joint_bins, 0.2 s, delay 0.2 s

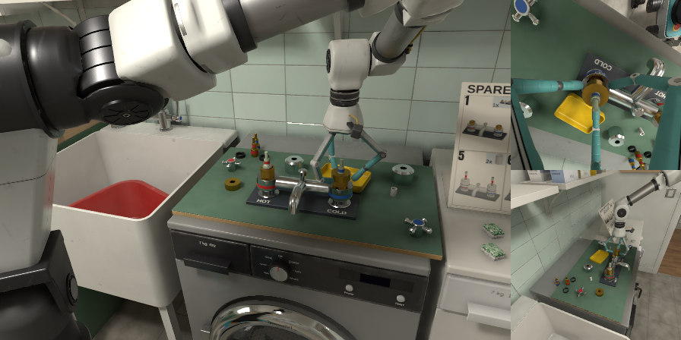R joints 46 120 -80 104 -75 57 111, 210 -620 923, 0 0 -100, 63 78 0, 50, tips 0 -31 170, 27 16 170, -28 16 170. Torso joints 395. Base. Camera -461 -253 1383, 85 -21 -48, -27 -96 -6

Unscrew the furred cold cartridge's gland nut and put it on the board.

127 128 129 128 128 128 140 74 128 128 128 128 128 128 128 128 128 128 128 128 128
